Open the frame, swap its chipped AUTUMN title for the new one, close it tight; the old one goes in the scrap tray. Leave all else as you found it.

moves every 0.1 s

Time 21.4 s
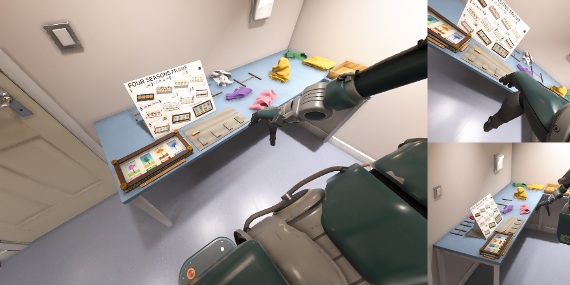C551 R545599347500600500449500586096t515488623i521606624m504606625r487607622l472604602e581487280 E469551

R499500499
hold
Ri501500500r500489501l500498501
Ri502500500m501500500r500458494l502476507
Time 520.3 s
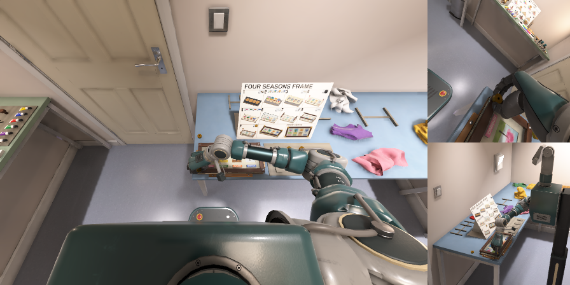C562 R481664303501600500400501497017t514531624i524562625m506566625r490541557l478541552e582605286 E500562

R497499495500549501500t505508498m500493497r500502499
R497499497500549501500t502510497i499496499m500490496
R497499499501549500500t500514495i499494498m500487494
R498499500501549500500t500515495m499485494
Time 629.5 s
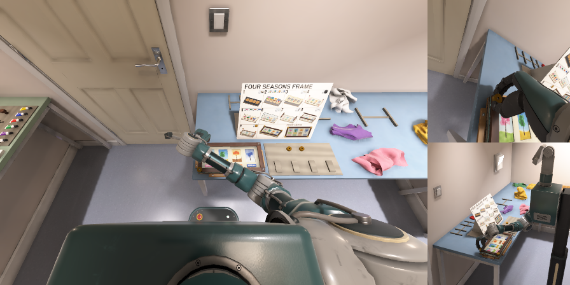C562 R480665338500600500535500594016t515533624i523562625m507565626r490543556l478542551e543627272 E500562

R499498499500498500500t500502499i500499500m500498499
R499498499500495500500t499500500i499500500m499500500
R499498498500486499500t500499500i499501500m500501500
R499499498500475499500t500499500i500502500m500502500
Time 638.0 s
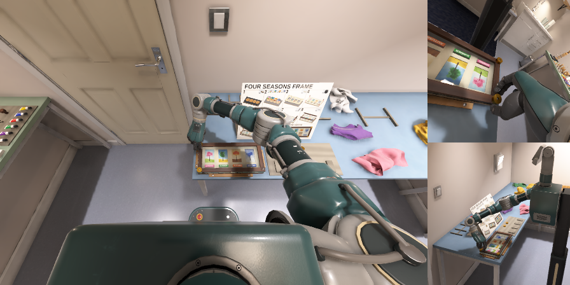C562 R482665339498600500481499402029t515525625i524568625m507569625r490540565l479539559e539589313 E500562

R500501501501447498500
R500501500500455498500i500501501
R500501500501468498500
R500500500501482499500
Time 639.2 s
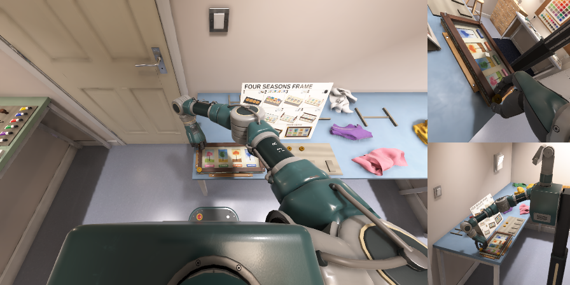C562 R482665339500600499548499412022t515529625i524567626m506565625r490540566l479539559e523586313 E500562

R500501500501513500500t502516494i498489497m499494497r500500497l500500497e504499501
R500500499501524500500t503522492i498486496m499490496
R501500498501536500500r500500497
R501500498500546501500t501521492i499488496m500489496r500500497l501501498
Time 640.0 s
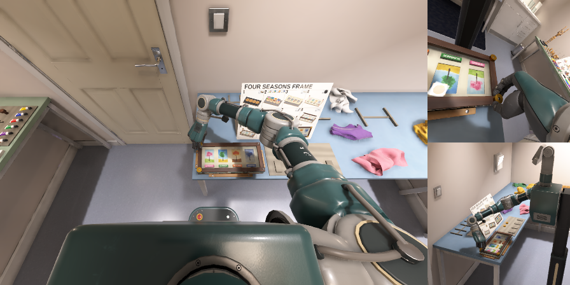C562 R482665338500600499443500418014t514533623i524559624m506565625r490540560l479540554e550592310 E500562

R498500497501553500500t503518494i499495498m500489496l500500498
R499499497500552501500t502513496i499497499m500492497r500501498l500501498
R499499498500549501500i499498500m500490497
R498499498500544501500t502512497m500491497r499501499
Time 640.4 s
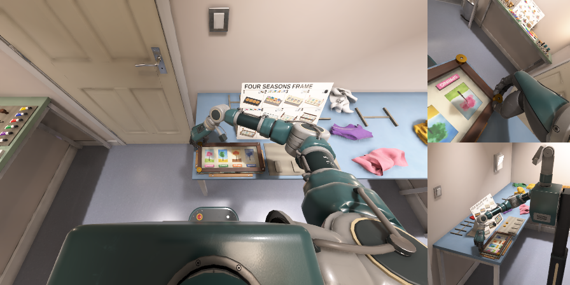C562 R482665338501600499402500482015t514533623i524560625m506566625r491541557l479541552e570595303 E500562

R498499498501540501500t502510497l500501499
R498499498501539500500t502507498i499499500m499494498r499501499
R498499498500538500500t502506498r500502499
R498499498500540500500t501504499i500499500m500495498e499529474
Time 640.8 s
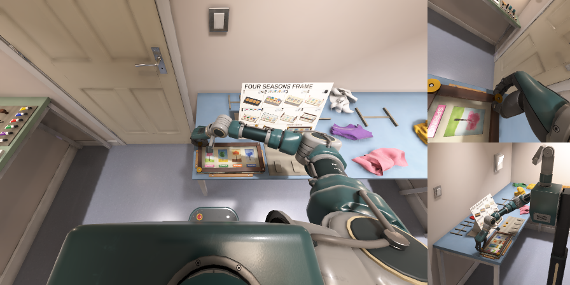C562 R481665337500600499408500539016t515533623i524561625m506566625r490542556l478542551e577599296 E500562

R498499499500546500500m500493497
R497499500501551500500t501505499i500498499m500492497
R498499501501553499500m500491497
R498499501500554499500t501506498e458532479
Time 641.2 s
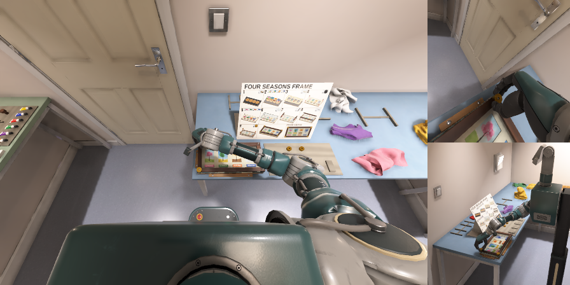C562 R480665338499600499457500590016t515533624i524562625m506566625r490543556l478542551e568615283 E500562

R499499501500554499500
R499499501500549499500t500507498
R499499500500537499500t500509498
R499499499500524498500t500512496i499497499m499491496e473505499
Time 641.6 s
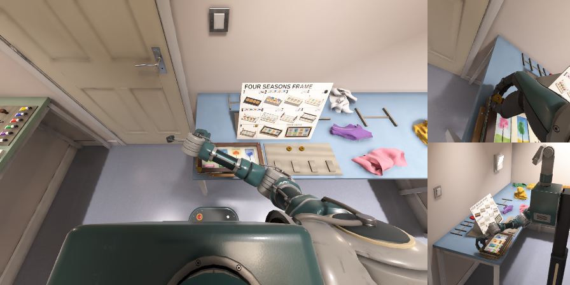C562 R480665338498600499524501597016t515532624i524561625m506565625r490543556l478542551e550624277 E500562

R500499499500512498500t500511496m499492496
Rt499506498i499498500m500493497
hold
Rt500511497i499496499m500491497
Rt500515495i499495498m499489496
Rt500513496m499491496
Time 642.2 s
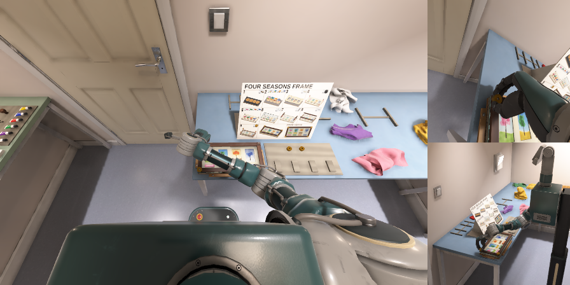C562 R480665338500600500535500594015t515532624i523561625m506565625r490543556l478542551e546624277 E500562

R500499498500498500500t500505499i500498500m500496499
R499498498500496500500t500499500i500501501m501501500
R499498498500488499500t500498500i500502500m501502500
R500499498500477499500t500498500i500502500
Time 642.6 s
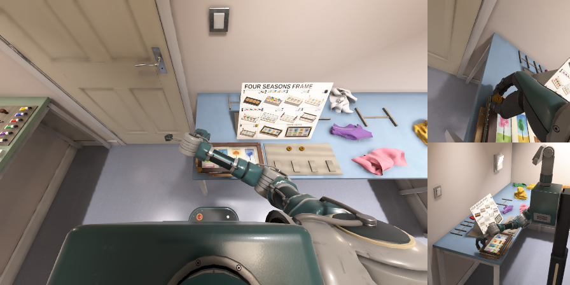C562 R480665338500600500522500598019t516531624i524563626m507567626r490543556l478542551e549624277 E500562

R500500498500464500500t500497500i500502500m500502500
R500500498500454500500t500496500i500503500m500503500e547480513
R501500498500448500500t500497500
R501500498500446500500i500503500r500499501l500499501
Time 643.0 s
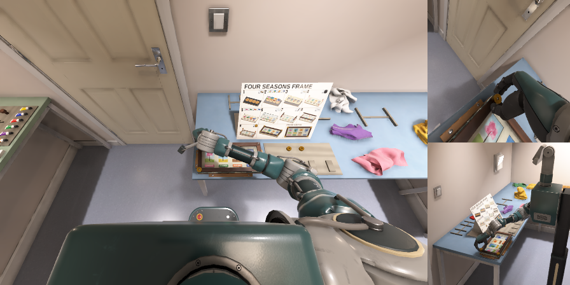C562 R480665338501600500454501589026t516527624i524566626m507570626r490543556l478542551e566616283 E500562

R500500497500448500500t500499501i500503500m500499500r500499502e534463527
R500500498500452500500t499498501r500498506l501498505
R501500499499455501500r500499504l500499503
R502500500499459501500r500497504l501498506
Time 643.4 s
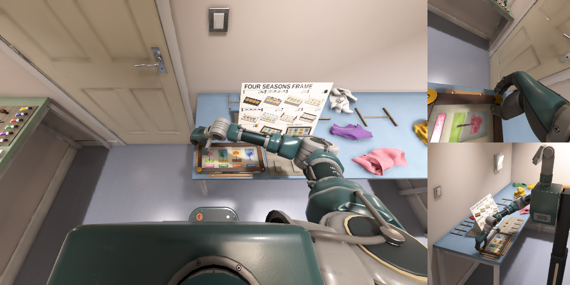C562 R481665337501600500410501544028t515525625i524569626m507569625r490541561l478540554e576601295 E500562

R501499501500461500500r500498504
R501500501500462500500l501499504
R500500502500461500500
R500499503500459500500t495500499r500501501
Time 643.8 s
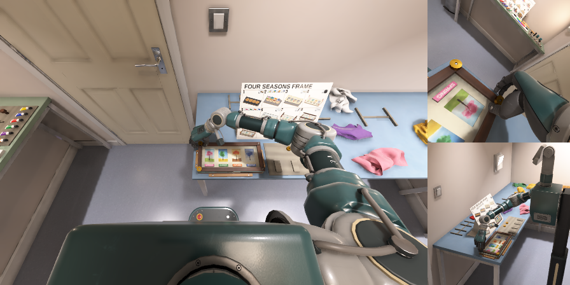C562 R482665337501600500402501481027t523526625i524569626m507569626r490539564l479539559e572593304 E500562

R500499504500454500500t492499499r500501501
R499499505500449500500t487497500r500501501e454494519
R498500506500446500500t486494501e446490520
R499501502500446499500t497498500i500496499e443490516
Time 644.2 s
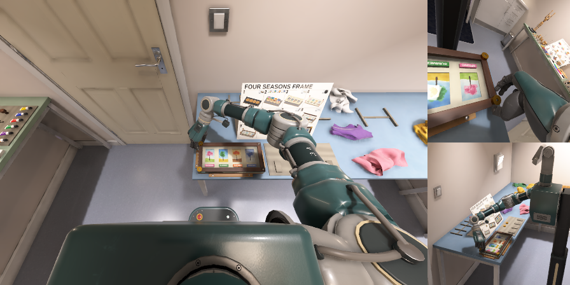C562 R481665339499600500442499419032t512524624i523574626m507569626r490540565l479539559e554591310 E500562

R502500500500446499500t502500500i500494499
R504500499500446499500i501492499
R506500500501446498500i502490498
R510500501501447497500i504490498e456488501
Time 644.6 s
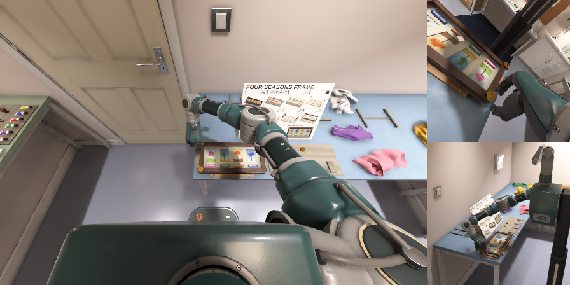C562 R479665338496600499517500401031t514525624i518573626m506568625r490540566l479539559e532587313 E500562

R514500503501458496500i505490498e470491499
R517501506502472496500i506492499e485497499
R503501500500486499500i502500500m500501500
R497501498501495499500i500504501
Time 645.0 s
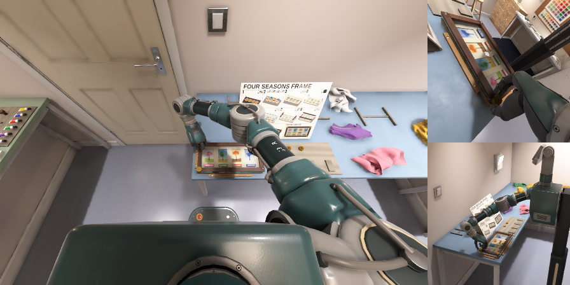C562 R481665340499600499549500413026t515525624i524564624m507568625r490540566l479539559e522585313 E500562

hold
Ri499504501
Rt500503500i500499500m500498500
R500501498500501500500t500505500i500496500m500496500
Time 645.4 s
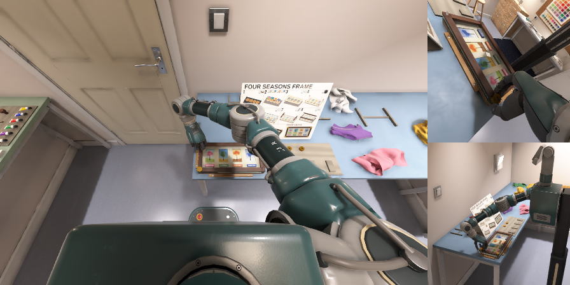C562 R482665340500600500550500413026t515526624i524567625m507568625r490540566l479539559e523585313 E500562

R499500499500502500500
R499500499500504500500t500504500i500497500m500496500
R500500499500508500500t501505499m500499500
R501500498500517500500t501512496i499495498m499496498r500500498l500501498
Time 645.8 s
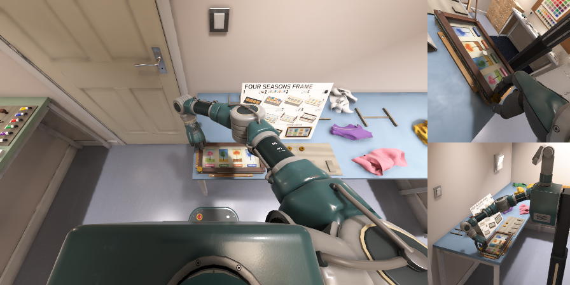C562 R482665339500600499544500410020t515529624i524565625m507565625r490540566l479539559e523585313 E500562

R501500498501528500500t502516495i499493498m499494498r500500497l501500497
R501500497501540500500t503517495m499494498l501500497
R501500496500549501500t504518494i498492498m500493498r500500497l501500497e541509500
R500500496500552501500t506520493m500492497r500500497e549510496
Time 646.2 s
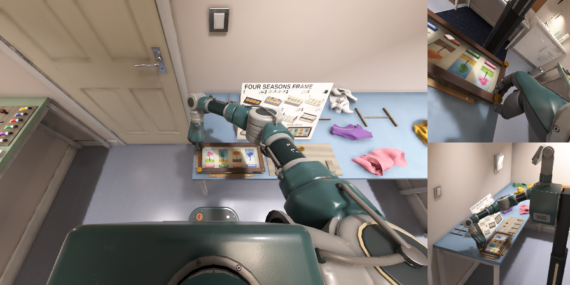C562 R482665339501600500480500402015t510532623i525561624m505565624r490540562l479539556e535588313 E500562

R498500496500553501500t509521493i497493498m500490496l500500498e553512492
R497499496500554501500i497495498r500500497l500500498e554513487
R498500496500553501500t508523492i498493498m500486495l500500498e554511482
R499500496501553501500t506521493i498493498m500488496r500501497l500501498e550509480
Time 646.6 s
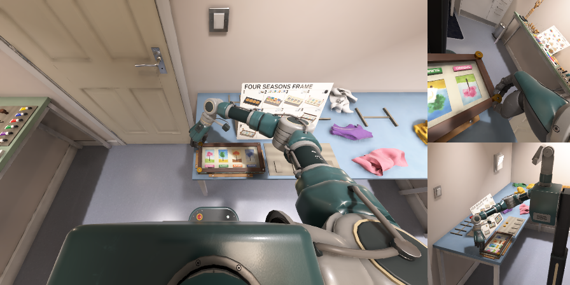C562 R482665338501600500416501445014t514533624i524561625m505564625r491540559l479539553e558593308 E500562

R498500496501552501500t506519493i498493498m501489496e544506480
R498500497500547501500t504515495i499495498m501492497l500501499e535503483
R498500497500542501500t504511497i499497499m501493498r499501499l500501499e525506484
R498500497500539501500t503507498i499498499m500495498
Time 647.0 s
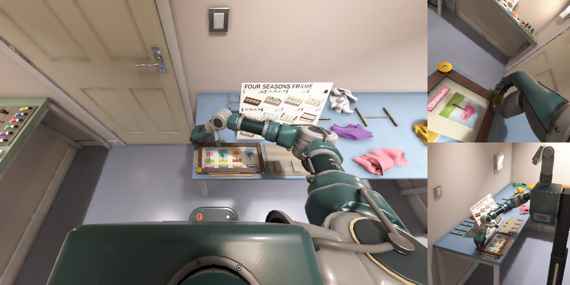C562 R482665338501600499401501510016t515533624i524562625m506565625r490541557l479541552e573595301 E500562

R497499496500538501500t503506498i499498499r499501499l500501499
R497499497501539501500t503505499i499499500m500495499r500502499
R496499497501542500500t503507498i499498499m501493497
R496499498501548500500t503513496i499495499m500490496r500501500
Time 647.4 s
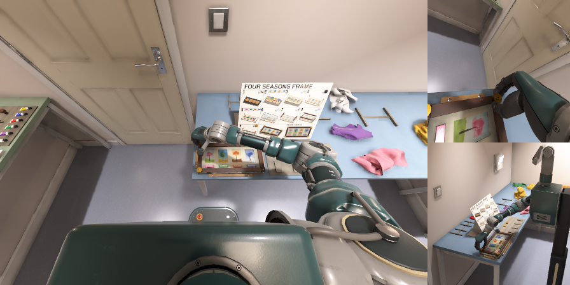C562 R481665338500600499425501566017t515532624i524562625m506565625r490543556l478542551e576603292 E500562

R496499499501552500500t503515495i499494498m500489495
R496498500501553500500
R496498501501553500500
R497498501501553500500e449524484
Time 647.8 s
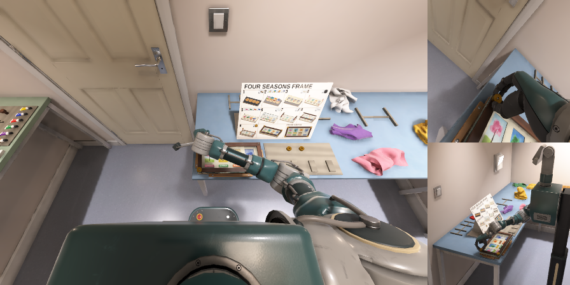C562 R480665338499600499493501600016t514532624i524561625m506565625r490543556l478542551e561620280 E500562

R497498501501545500500t504516495m500489496
R498498501501532499500
R499498500500519499500
R499498500
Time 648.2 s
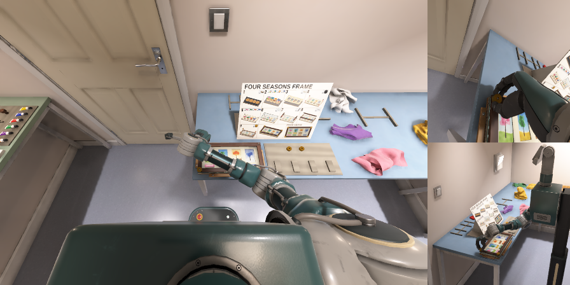C562 R480665338499600499534501594016t514532624i524561625m506565625r490543556l478542551e547625277 E500562

hold
Rt504514496m500490496
Rt503512496i499496499m500491496
R498498499501499500500t502506498i499498499m500496498
R499498499501497500500t500501500i500501500m500500501
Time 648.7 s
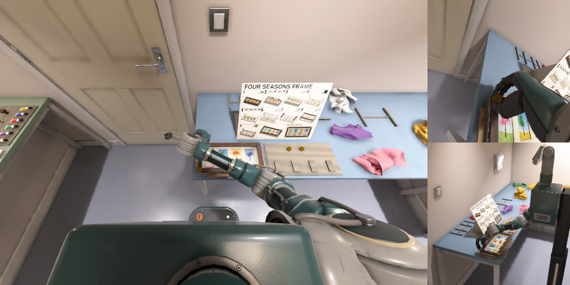C562 R480665338500600500534500594016t514532624i524561625m506565625r490543556l478542551e546625277 E500562

R499498499500489500500t500499500m500501500
R499498499500480499500t500499500i500502500m500501500e522494507
R499499498500469499500t500498500i500502500m500502499
R500500498500459500500t500497500i500503500m500503499
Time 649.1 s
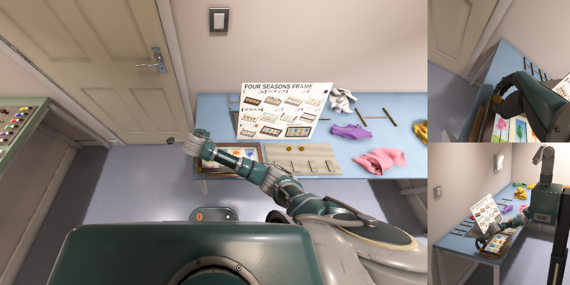C562 R480665338500600500505500600020t514530624i524564625m506567625r490543556l478542551e555622279 E500562

R501500497500454500500t500497500e545477514
R501500497500452500500t501497500i500503500m500501500r500500503l500499501
R501500498500452500500t501497500r500499504l501498505
R501501498500452500500i500502500m501499500r500498507l500498504
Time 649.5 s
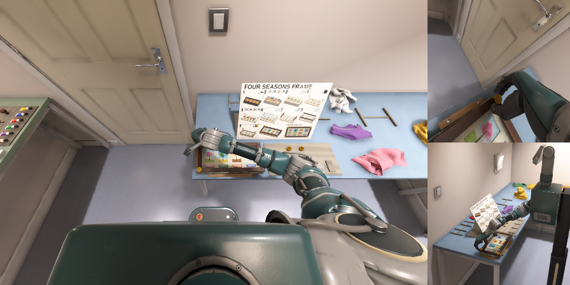C562 R480665338501600500439500579027t515526624i524567625m506569625r490542558l478541552e571611286 E500562

R502500499500460500500l501498504
R501499500500471501500r500500503l501498503
R500501500499482501500i500501500r500500502
R500503499i500501501r500500502l500500502
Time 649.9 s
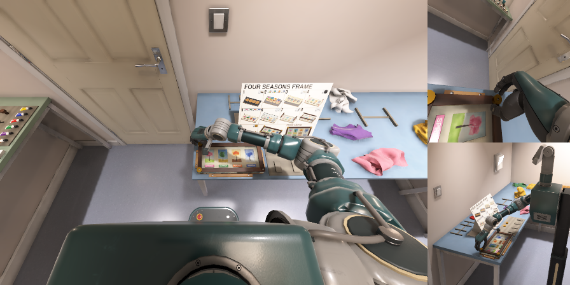C562 R481665338500600501411500545028t515525624i524568625m507569625r490541563l479538557e576600295 E500562

R500503499
R500501499500500500500
Rr500499501l500501501
R499501499t501499501
Rt501498501i500499500
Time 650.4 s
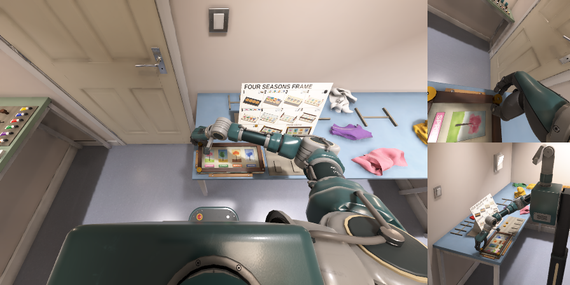C562 R481665338500600500409500542028t515525624i524569626m507569625r490540566l478539559e576600295 E500562

Rt500503501i500494500m500496501
R499500499500501500500t500504500m500496500
R499499499500502500500t500505500i500495500m500495500
R499499499500502500500t501504499i499498499m500498499
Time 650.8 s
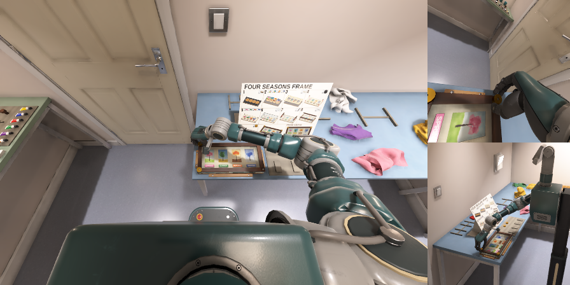C562 R481665338500600500410500544020t515529625i524563626m507566626r490540566l478539559e576600295 E500562

R499500498500504500500t501510497i499496498m499495498r500500498l501500499
R500500498500507500500t502517494i499493497m499491496r500500497l501500497
R499499499500514500500t501508498i500496499m500494498
R499499500500524500500t500507498m500493497r500500497l501500497
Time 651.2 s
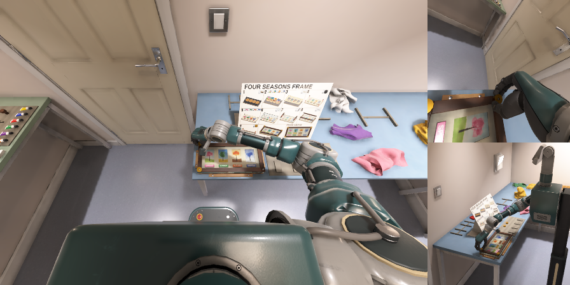C562 R481665338499600499419500558015t515533623i524560624m506566625r490540563l479539556e576603292 E500562

R498499500500529500500t500509497i499497499m500492496r500500497e491521484
R499499500501531500500t501512496i499496499m499490496l500501498
R499499501501531500500r500500497l500500498
R498498500500531500500t504513496i499495499m499487496l500500498
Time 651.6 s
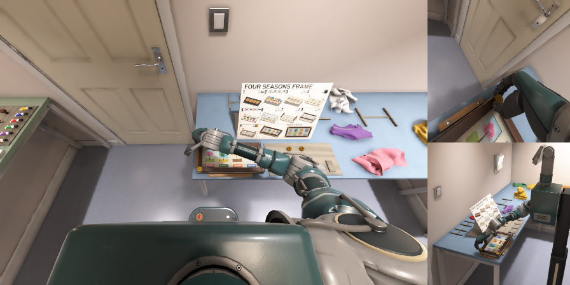C562 R480665338499600500453500588014t513534623i523558624m506567625r490540560l479540554e571613284 E500562

R499498500500526499500t505516495i499495498m499486495r500501497l500501498
R499499499500517499500t506518494i499494498m499484494l500501498e486508496
R500499499500512499500t504519494i499494498m499483493
R502500500500510499500t500513495i499495499m499481492r500501499l500501499
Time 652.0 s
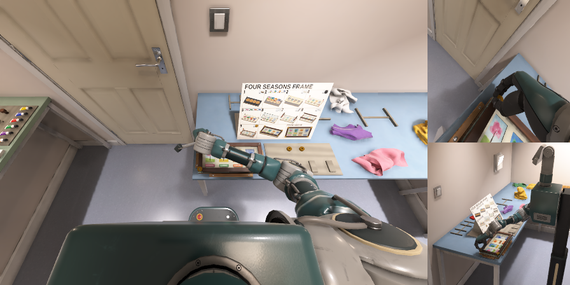C562 R480665338499600500477500597004t518541621i523554623m507567626r490541558l479540552e564618281 E500562

R500500499500498500500t498510497i500497500m499483493
Rt498509497i499496499r499501499
Rm499482492r499501499
Rt498511496i499496498m499481492
hold
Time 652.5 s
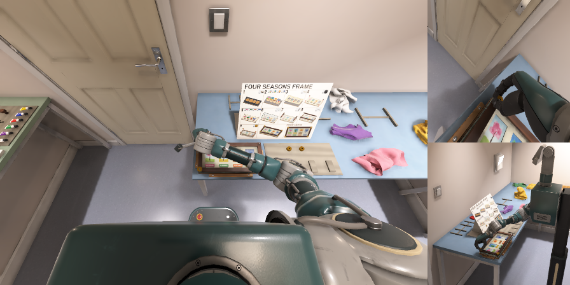C562 R480665338499600500473500596003t517540622i522552623m507565626r490542556l478541551e564618282 E500562

R499500499500500500500t497508498i500498500m498485494r500501499
hold
Rt497509497i500498499m499484493
Rt498510496i500497499
Rt498509497m499486494
R501501498t499504499i500499500m499494498
R501501498500499499500t500499500i500501500m499500500
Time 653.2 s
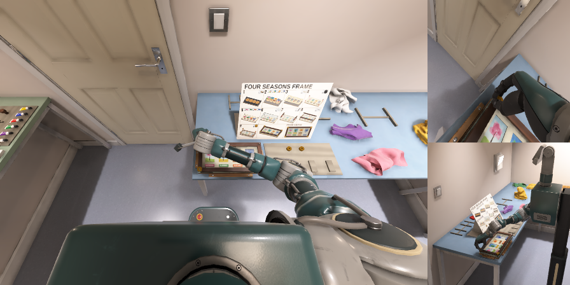C562 R479664338498600499474500597004t517539623i523551623m507566627r490543556l478541551e564618282 E500562

Rt500499500i500502500m500501500
Rt499498500i500503500m499501499
Rt499497500i500503500m499502499
Rt499494500i500506500m500504499r500500501
R500501499t498488501i501515502m500506499r500498503l501498503
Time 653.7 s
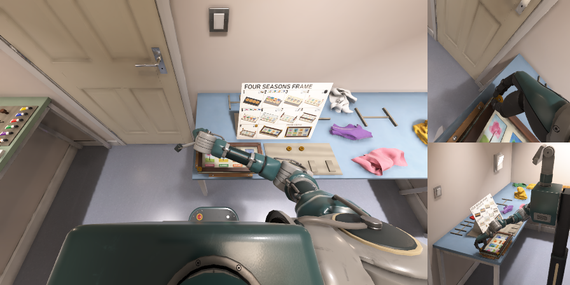C562 R480665338499600499473500596011t517536623i523554623m506570626r490543556l478541551e564618282 E500562

Rt498489501i501518502m500503499r500498506l500498505
Ri501516502m500499499r500499504l500498504
Ri500504501m500496500r500500502
Ri500498501r500500502l501500502
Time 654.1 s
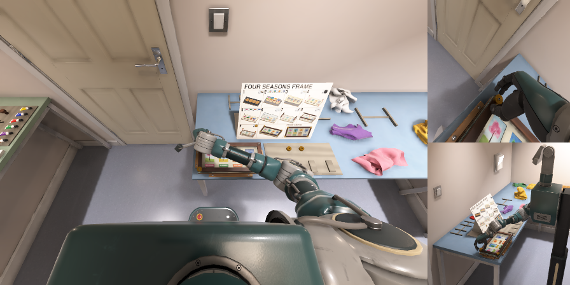C562 R480665338499600499473500596031t515525624i524572625m506570626r490541561l478539556e564618282 E500562

Rm500498500
R499499499i500498500r500500502
Rr500500502l500500502
R499495499r500500502
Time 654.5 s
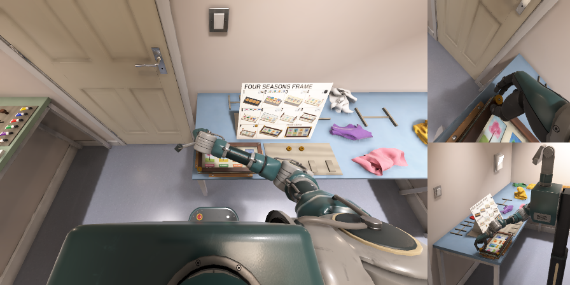C562 R480665338499600499473500596029t515525624i524569626m506569626r490541564l479539558e564618282 E500562

R499491499r500500502l500500502
R499489499
R499489499
R499492499
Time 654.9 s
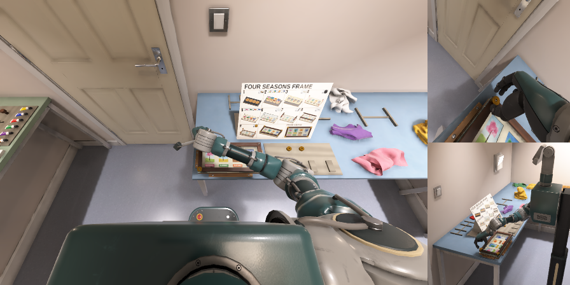C562 R480660338499600499473500596029t515525624i524569625m506569625r490541565l479539560e564617283 E500562

hold
hold
R499499500
hold
hold
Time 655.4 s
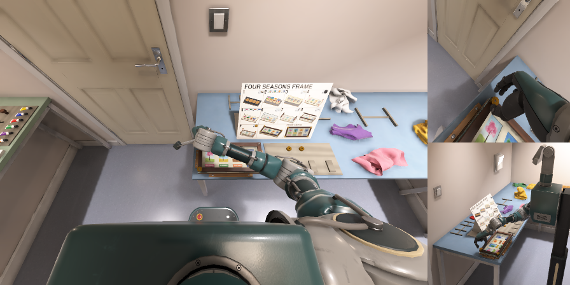C562 R480660338499600499473500596029t515525624i524569625m506569625r490541566l479539560e564617283 E500562

hold
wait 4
R499501499501494500500
R499502498501486500500
R500503499500476499500
